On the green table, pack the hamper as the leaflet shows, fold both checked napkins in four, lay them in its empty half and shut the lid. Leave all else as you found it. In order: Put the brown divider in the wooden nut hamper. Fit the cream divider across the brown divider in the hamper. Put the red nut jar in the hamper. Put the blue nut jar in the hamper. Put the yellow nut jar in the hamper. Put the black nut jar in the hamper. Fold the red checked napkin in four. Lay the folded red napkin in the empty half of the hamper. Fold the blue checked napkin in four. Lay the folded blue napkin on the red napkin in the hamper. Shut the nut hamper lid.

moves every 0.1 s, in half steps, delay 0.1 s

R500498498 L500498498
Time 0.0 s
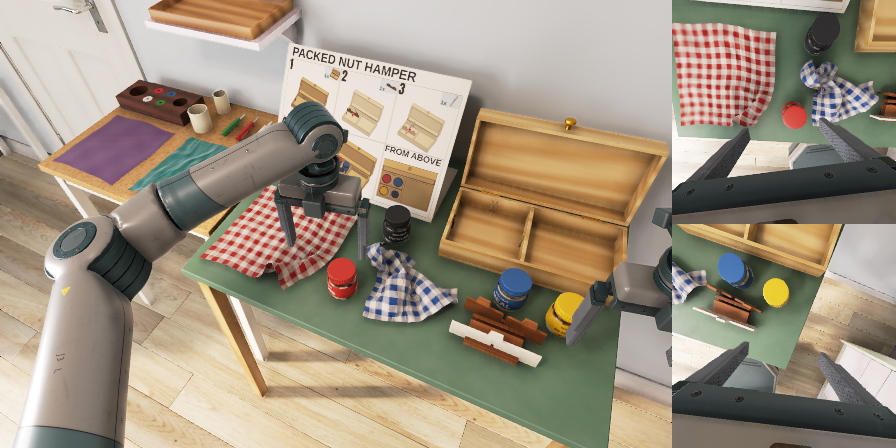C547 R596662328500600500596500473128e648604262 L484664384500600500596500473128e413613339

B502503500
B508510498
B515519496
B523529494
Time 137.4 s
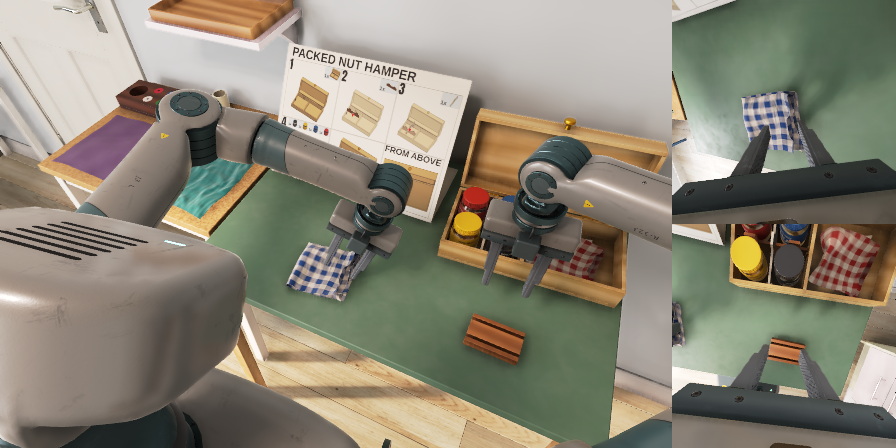C547 R562667362500600500591500459056e617593296 L490689391469595511588532466052e431605402

R389518540 L485398505494500483500
R377522542499498498500e435500618 L449398517496500489500e415442509
R370524546499498498500e424500623 L411424529497502490500e383456509
R366524546e416500622 L381452541495502491500e355474507
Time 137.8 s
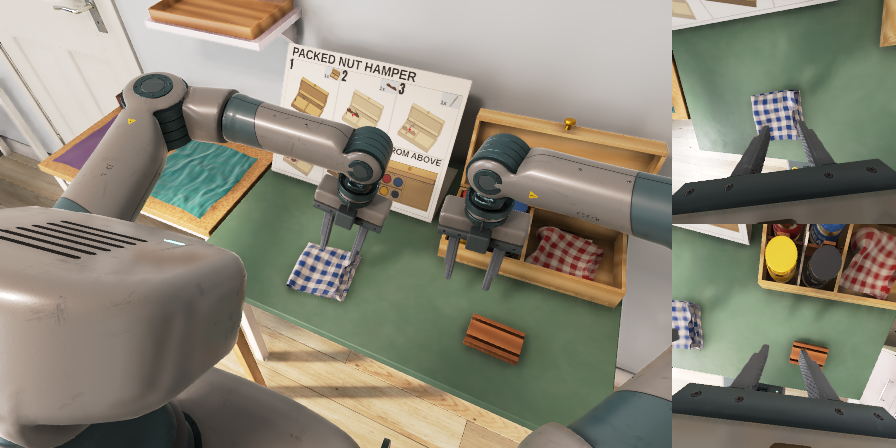C547 R546670368501600499592499460056e610593311 L488674392479598508591522465052e421598404

R366524546499498498500 L366476546495502491500
R366524548501498497500 L358486548495502491500
R368524547501496497500 L358490548497502490500
R368522547 L357490546497502490500
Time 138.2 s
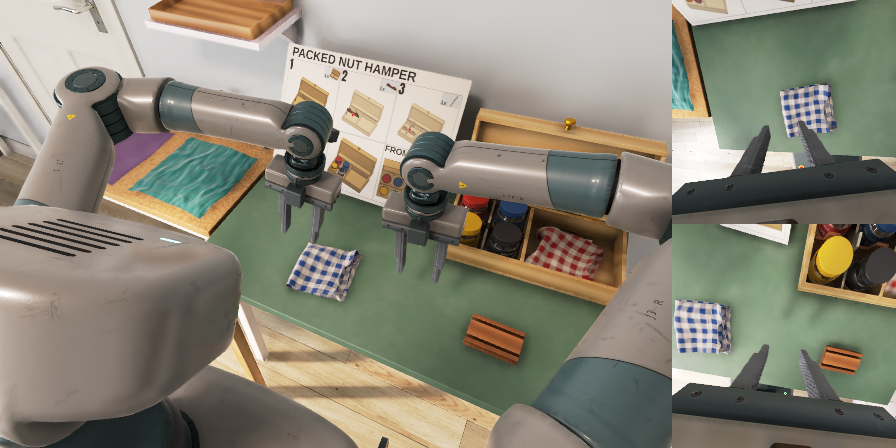C547 R525674376503600499592497461056e596593330 L467670399485599505591516463052e397595404

R367522545e386518596 L357490546497502490500
R367524545499498498500e384516588 L357490546497502490500
R370524546e379516581 L358490548497502490500
R370524546499496498500 L358488548497502490500
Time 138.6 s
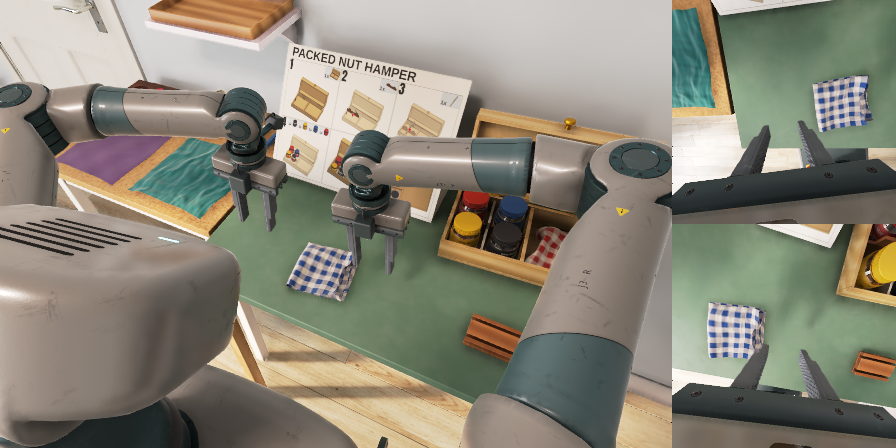C547 R504678383504600499593496462056e579595345 L445669407491600504592510461052e369597399

R370524546 L360488548497502490500e366510430
R371524544 L362488547497502490500e380506428
R377522542502498499500 L366490546498502492500
R386520539502498499500 L374490541498502492500
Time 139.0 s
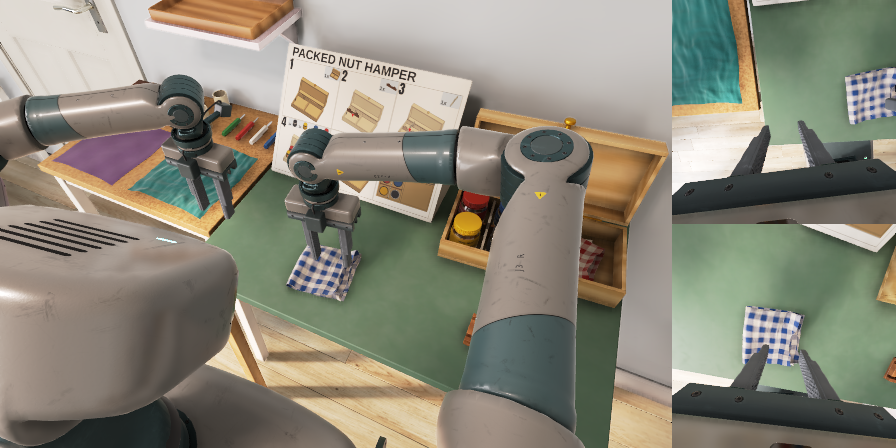C547 R483682391505600498593494464056e558598357 L422667415497600502592504460052e347599388

R409516532 L397492533498502494500
R434512524 L424492525499502496500
R463506514 L456494512
L480496504500500500500
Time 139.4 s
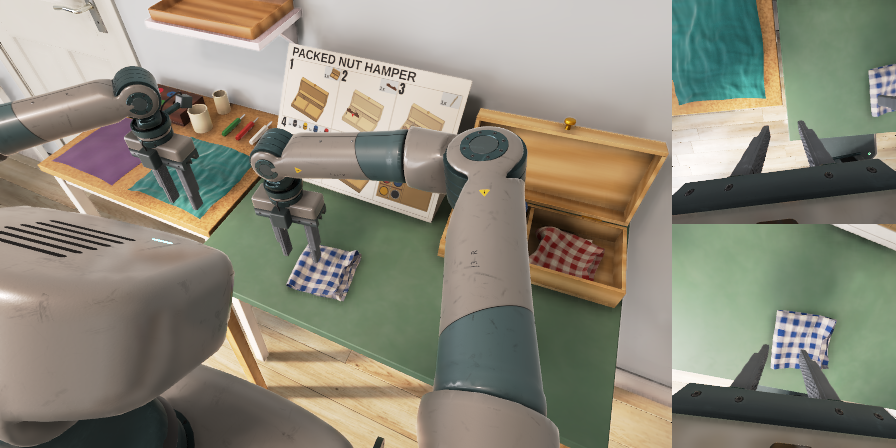C547 R469685396506600498593494465056e542601362 L406666421501600500591500459052e333600378

hold
hold
hold
hold
hold
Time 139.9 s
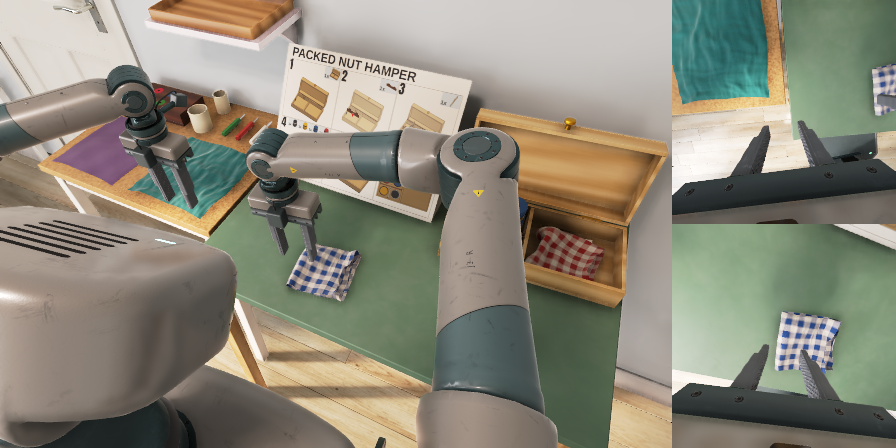C547 R467685397505600498593494465056e540602363 L404666421501600500591500459052e332601377

hold
hold
hold
R503498497 L503496497
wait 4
R503516497499498498500
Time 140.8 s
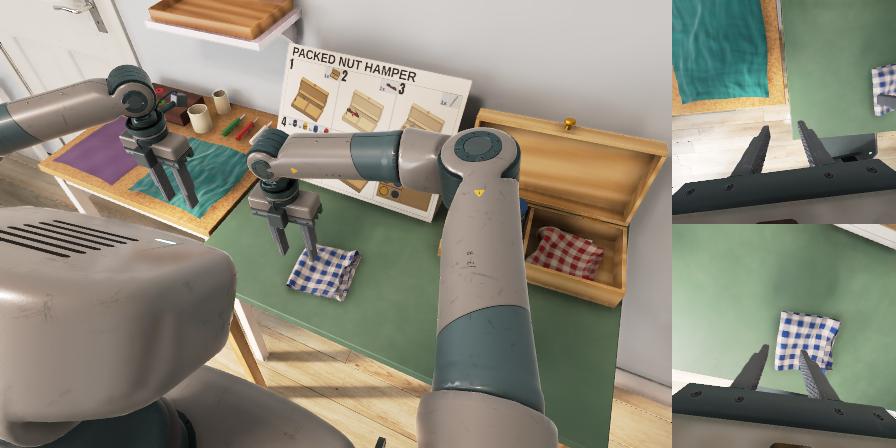C547 R468685397505600498593494465056e540602363 L405666421500600500591500459052e332601377

R503534495
R503556495
R503564495
R501556497
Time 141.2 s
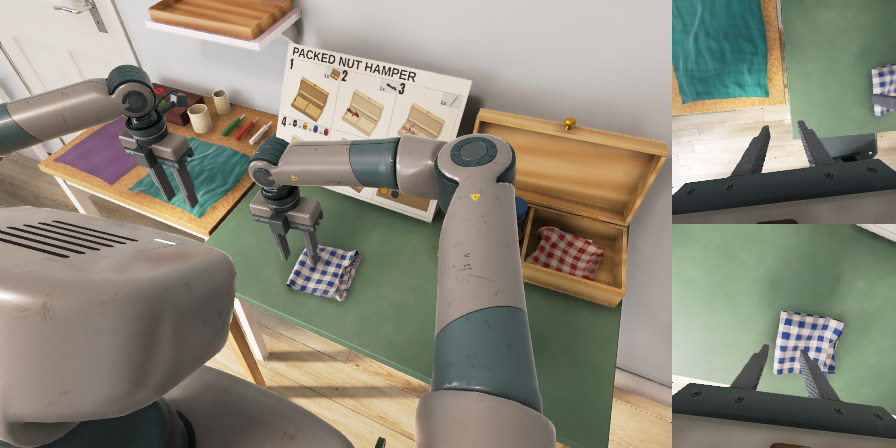C547 R468691397506600498594493466056e540604363 L405666421500600500591500459052e332601377

R501542497
R501524497
hold
hold
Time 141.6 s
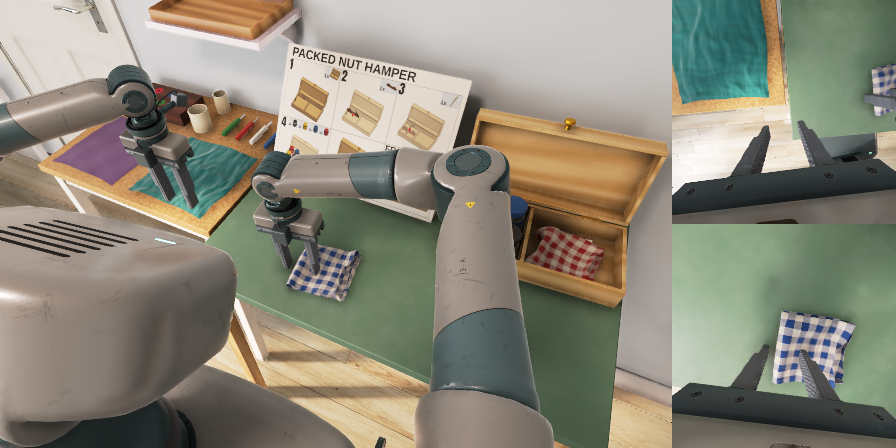C547 R468697397506600498594494466056e539609363 L405666421500600500591500459052e332601377

hold
hold
R501506497499500498460
R501506497499500498460
R501506496499500498460
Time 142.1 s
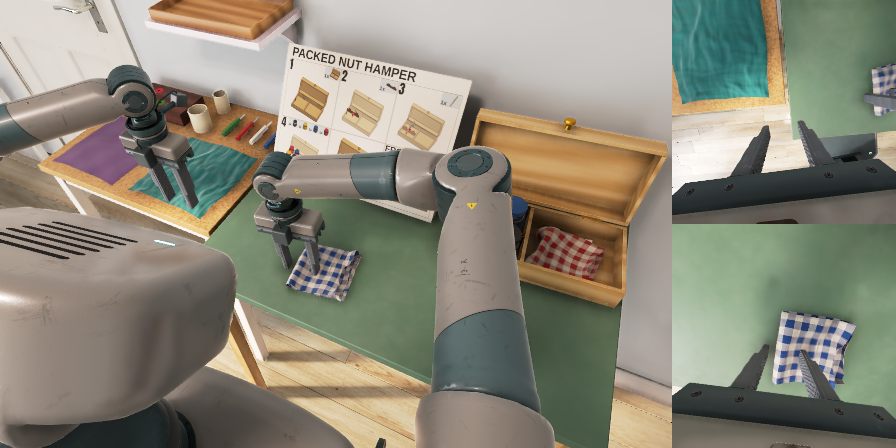C547 R468697397505600498594494466051e539609363 L405666421500600500591500459052e332601377

R504504494499500498490
R503504495500500500494
R503500495500500500494
R507486496
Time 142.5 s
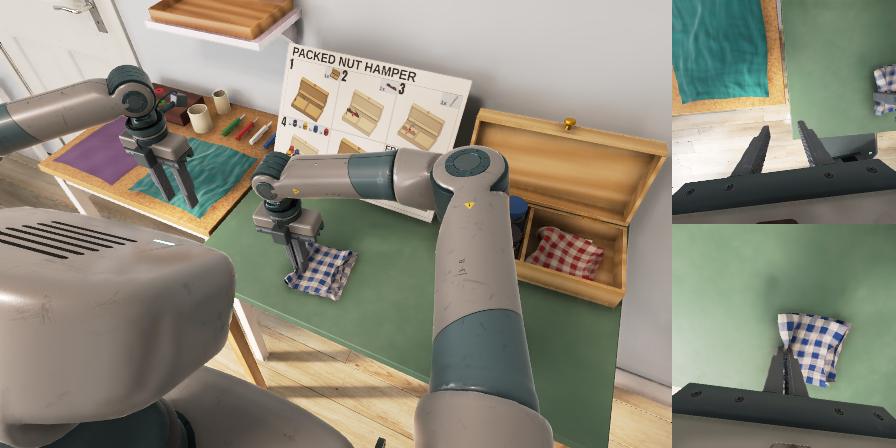C547 R468697397506600498594493466004e539609363 L405666421500600500591500459052e332601377

R511466496
R522438495
R535416491
R553402487499500498500
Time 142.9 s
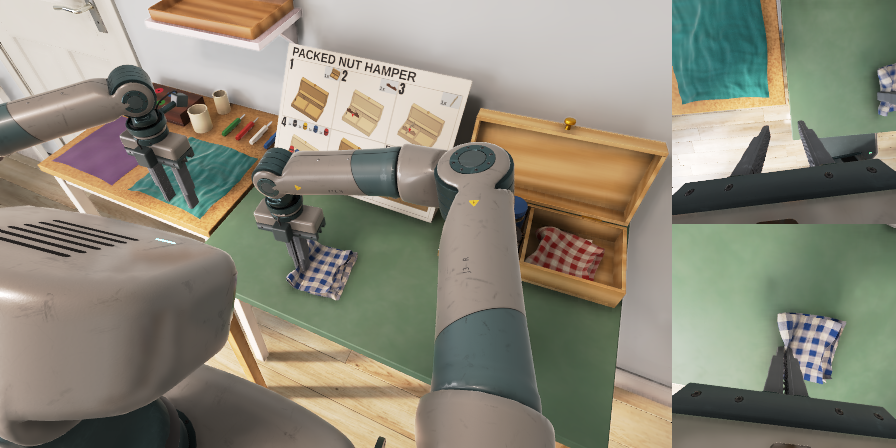C547 R469694396506600498594493466003e541607363 L405666421500600500591500459052e332601377

R567394485497500497500
R574390482497502497500e559424475
R578390481497502497500e562424469
R580388480499502496500e559430468 L501498497
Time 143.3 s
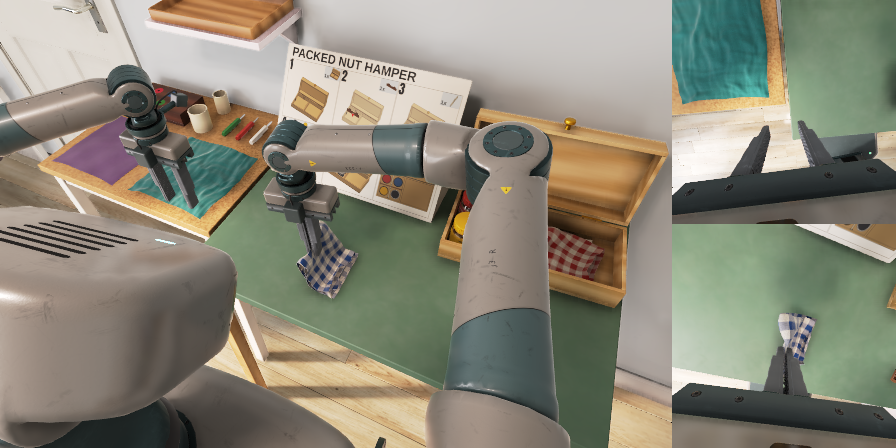C547 R478678395507600497594492466003e549597360 L405666421500600500591500459052e332601377

R582390480499502496500e560434464
R588394480498502494500
R594402480
R608416476496502495500
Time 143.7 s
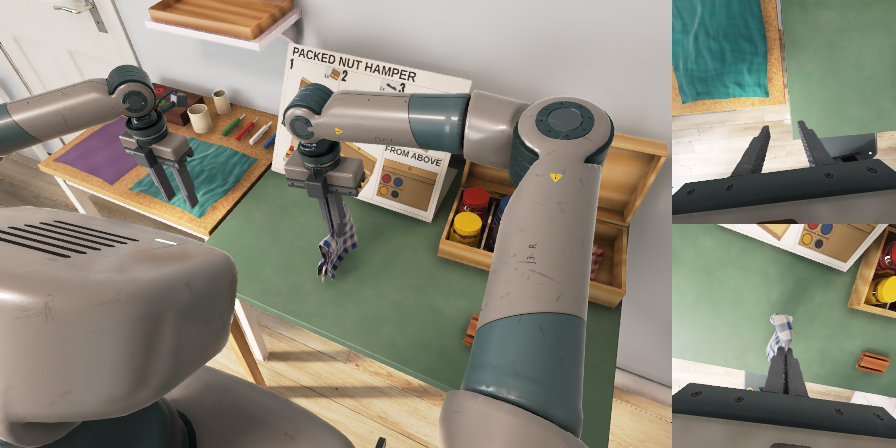C547 R491661392509600497593490465003e560585354 L405666421501600500591500459052e332601377

R619430472
R633452469496502495500
R643470468e594490434
R647486467498502494500e597500429
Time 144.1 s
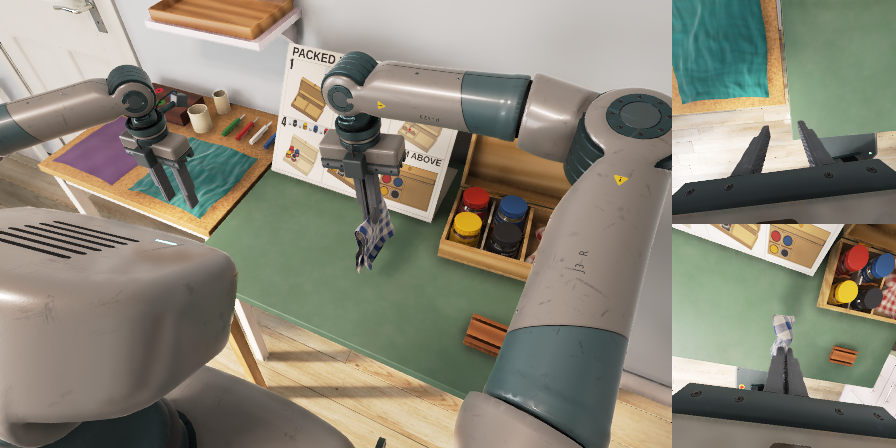C547 R509649388511599496592488464003e573579345 L405666421501600500591500459052e332601377

R649494466e595502423
R649498466498502494500
R651498466
R651498466498502494500
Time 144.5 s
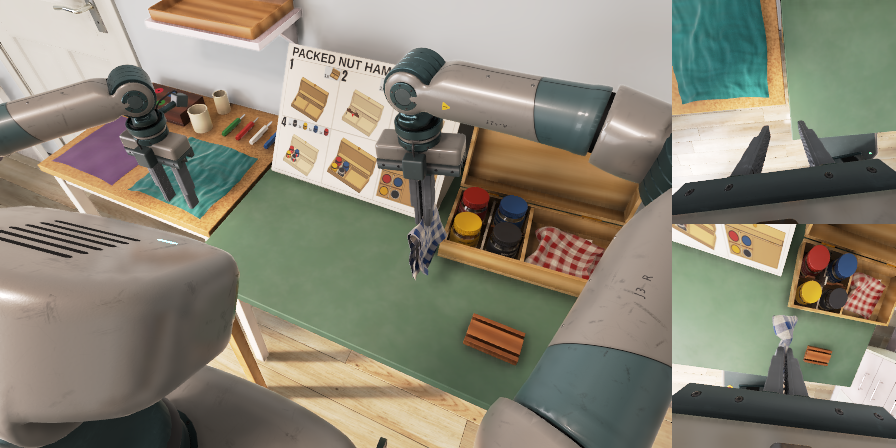C547 R532648384513599495592486463003e589579333 L405666421501600500591500459052e332601377

R651498466
R651498466496502495500e568512417
R651498466e561512417
R650498468498502494500e554514421
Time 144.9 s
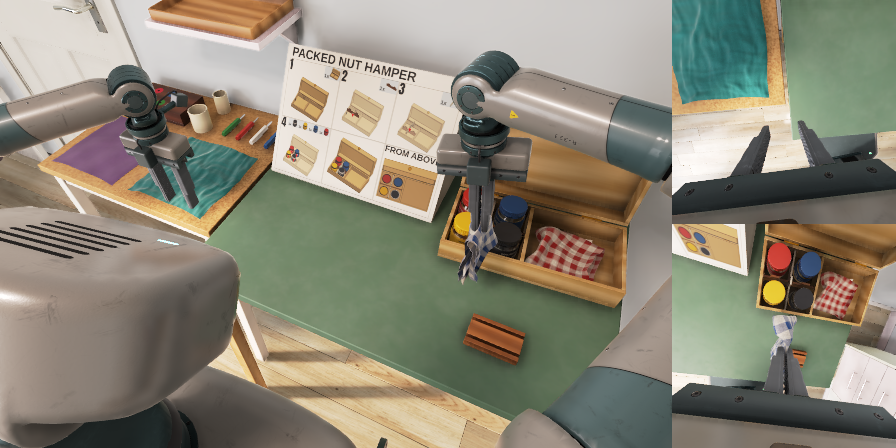C547 R556648379515599494591484463003e602581319 L405666421501600500591500459052e332601377

R651500472498502494500e551518423
R651500480498502494500e540514435
R652502488498502494500
R652502501
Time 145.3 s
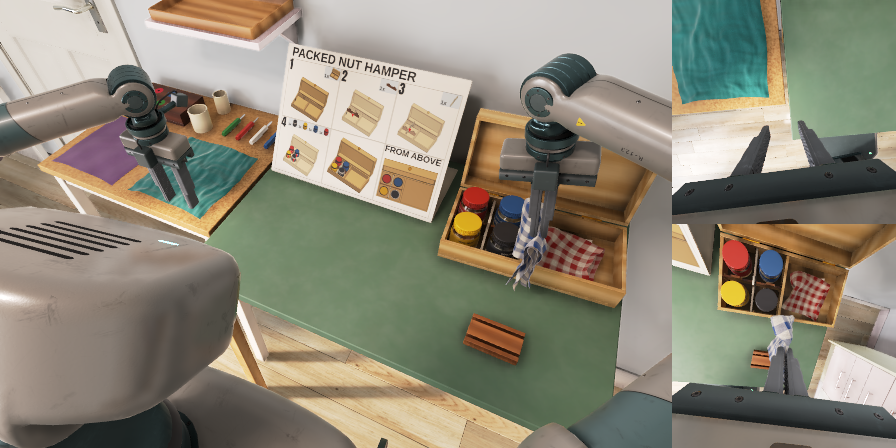C547 R579648375517598492591481462003e610583306 L405666421500600500591500459052e332601377

R649504513498502494500
R647506526498502494500
R645508537498502492500
R637510546
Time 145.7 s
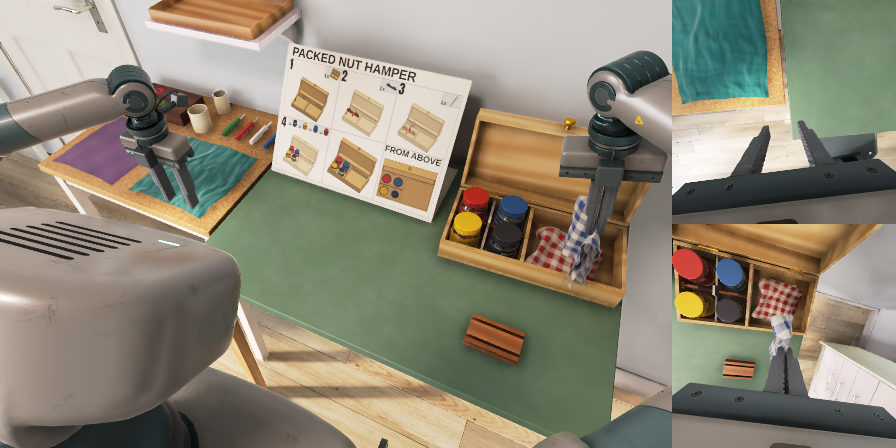C547 R603648376519598491590479461003e614586300 L405666421500600500591500459052e332601377

R625510550500500494500
R600506543
R572504535501500496500
R543502522
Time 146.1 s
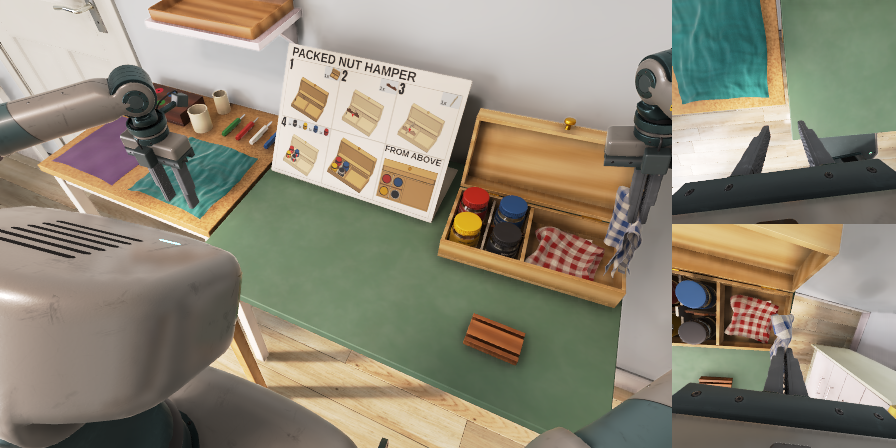C547 R623650383521597489589477461003e612588305 L405666421500600500591500459052e332601377

hold
hold
R500498500501500497500
hold
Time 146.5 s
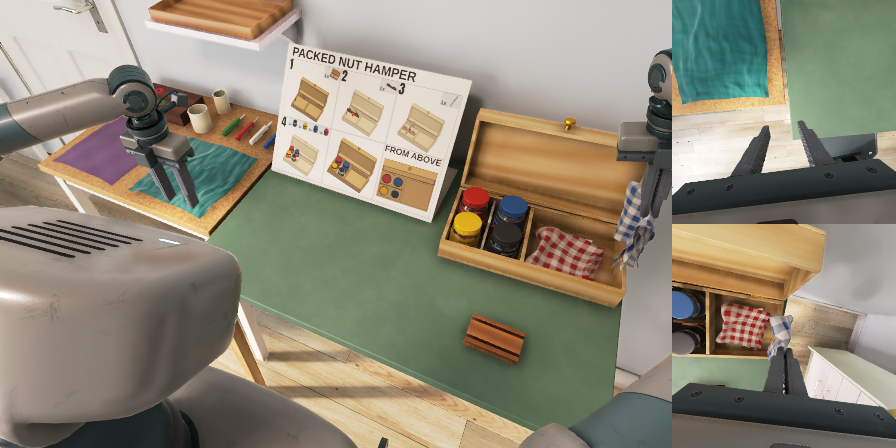C547 R629651386522597489589476461003e610589308 L405666421500600500591500459052e332601377

hold
hold
R496514499498500494500
R490530501496500489500
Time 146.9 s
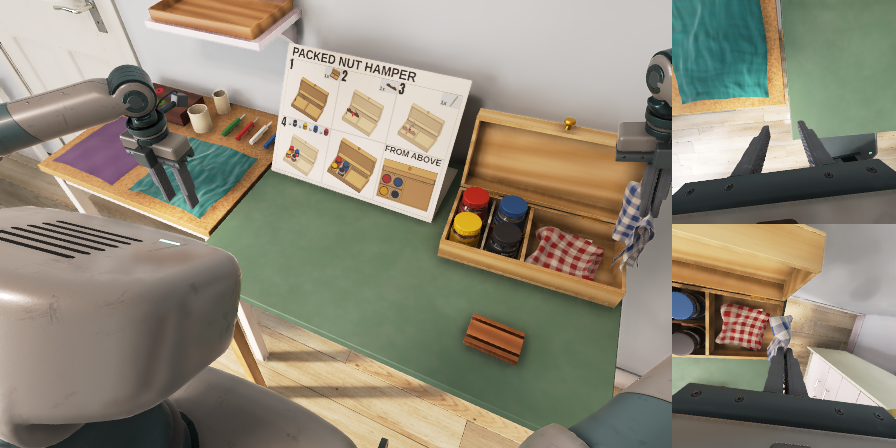C547 R629651387523597490589475461003e610589308 L405666421500600500591500459052e332601377

R475554508495500485500
R463566514493500485500e480520542
R448574521494500487500
R440574524494500489500
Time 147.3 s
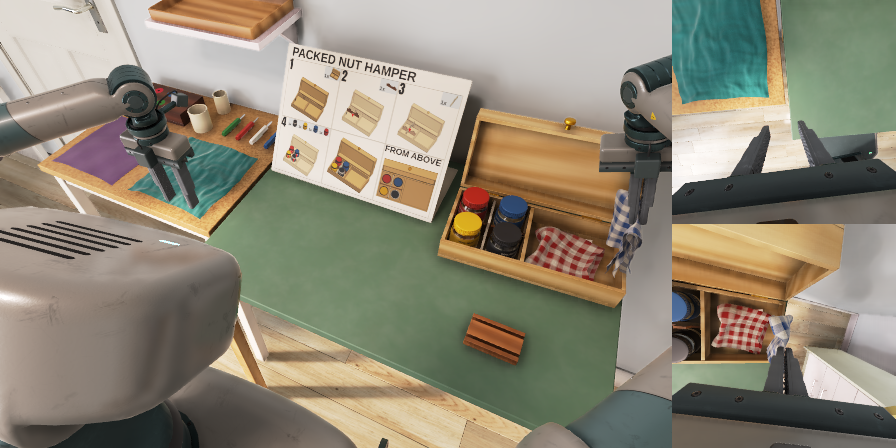C547 R626658388529595487587469461003e609591311 L405666421500600500591500459052e332601377

R435574525497500490500
R435574527498500492500
R437574527498500492500
R438576524498500494500
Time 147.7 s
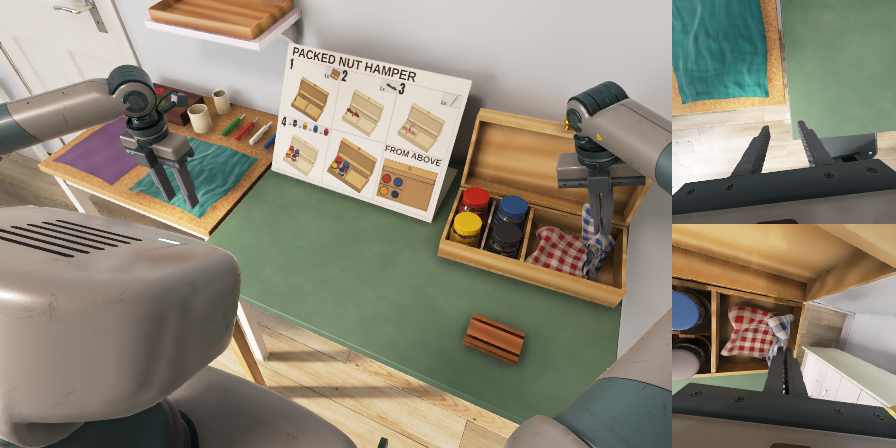C547 R616670392534593485585462462003e605595318 L405666421500600500591500459052e332601377

R444576522498500494500
R450572521
R461562515
R470548510
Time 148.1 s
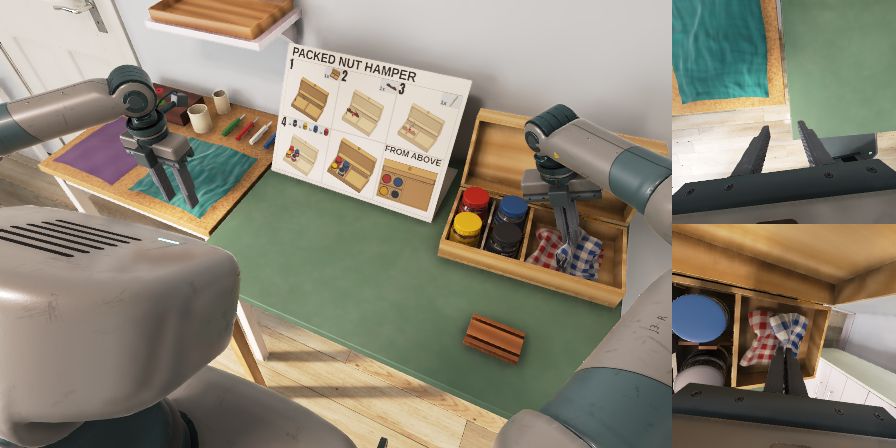C547 R607682396537591483583459463003e600601326 L405666421500600500591500459052e332601377

R481530506
hold
R496506499
hold
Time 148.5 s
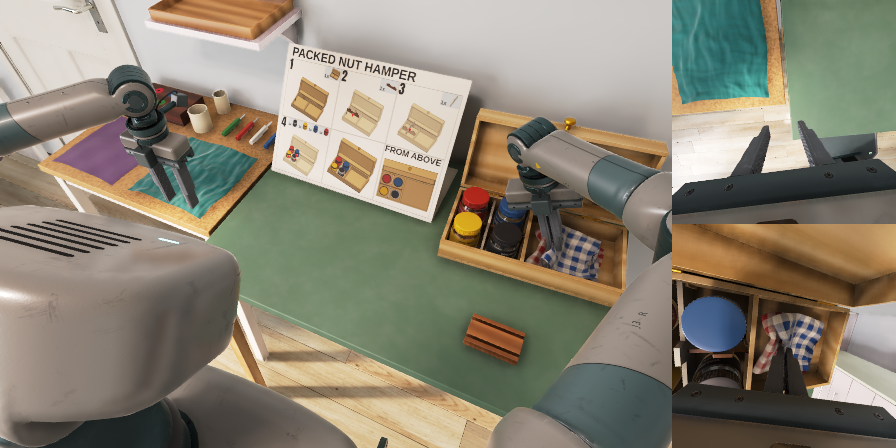C547 R603688398538591483583459463003e598605329 L405666421500600500591500459052e332601377

hold
R501498497
R501498497500500500521
hold
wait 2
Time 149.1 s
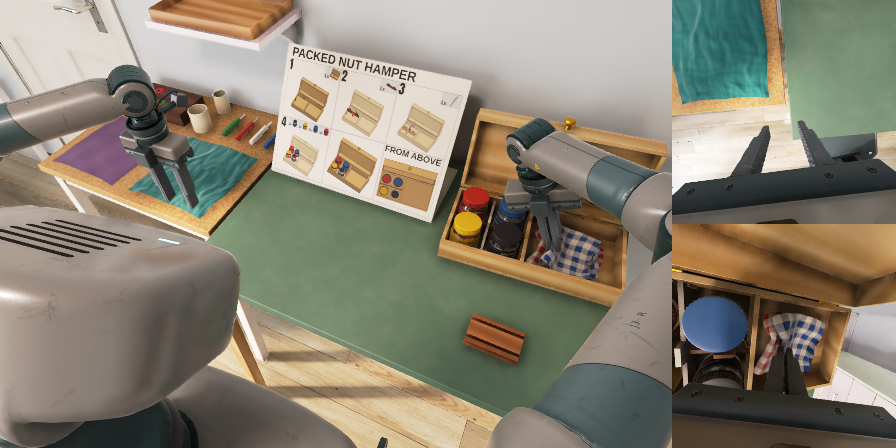C547 R603688398537591483583459463003e598605329 L405666421500600500591500459052e332601377

hold
hold
hold
R497492499502500506500
R494484500506500511500
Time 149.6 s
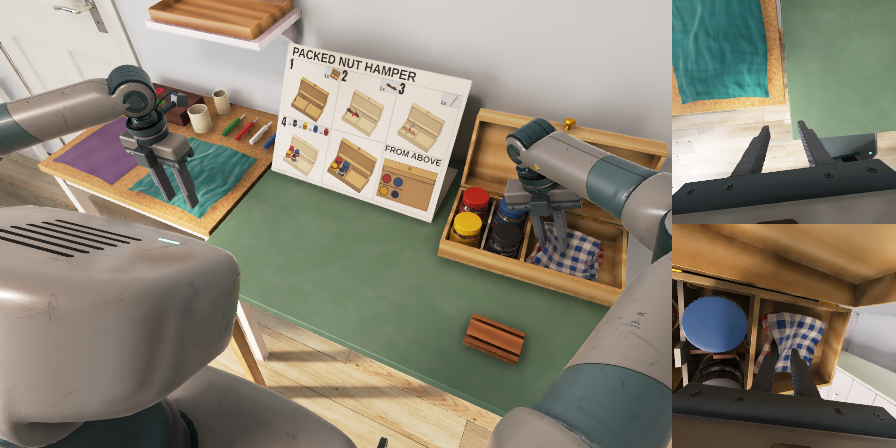C547 R603688398538591483583459463024e598605329 L405666421500600500591500459052e332601377

R490472503509500520500
R487460504513500527500
R487446504516500535500
R490434501517500539500
